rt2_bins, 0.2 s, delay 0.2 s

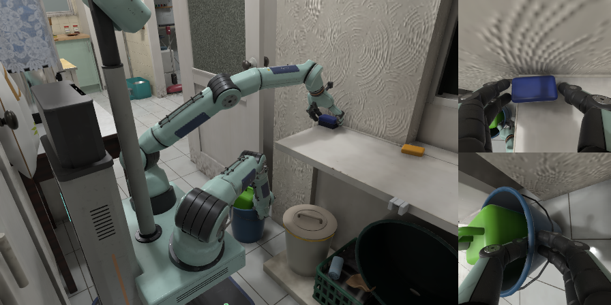R 667 237 262, 37 54 -75, -8 -79 -61, 4, tips 0 -12 176, 15 13 178, -15 16 177. L 840 -30 847, 57 3 -82, 6 -100 0, 92, tips 0 57 177, 15 -57 178, -15 -58 178. Camera -247 -807 1354, 51 73 -46, 81 -59 -4

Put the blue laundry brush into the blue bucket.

0 128 128 128 128 128 128 255 128 128 128 128 128 128 128 128 128 128 128 128 128 128 128 116 128 127 128 128 130 128 128 130 128
